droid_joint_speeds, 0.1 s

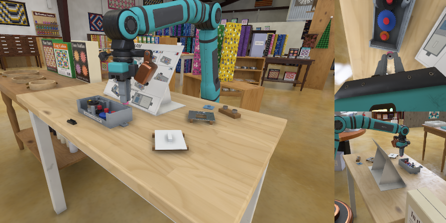R joints 4 14 90 1 76 -114, 792 -44 93, 0 1 -100, -94 -34 0, 19. Base. Camera 1200 398 277, -78 -52 -36, -56 82 4

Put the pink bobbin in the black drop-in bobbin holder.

[0.34, 0.10, -0.14, 0.00, 0.04, -0.34, 1.00, 0.000, 0.000, 0.00]
